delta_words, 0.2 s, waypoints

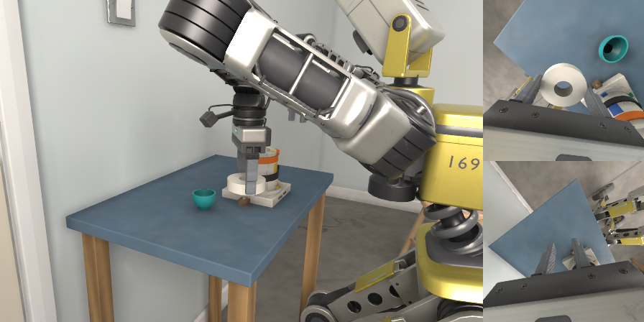R 174 151 1056, 0 100 0, 70 0 -72, 32. L 18 235 695, 0 100 0, -19 0 98, 78. Base. Camera 333, 1 27 96, 100 -4 0

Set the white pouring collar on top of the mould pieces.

R right 0 L right 6 up 44 away 34 cw 1 close 10 B500500500
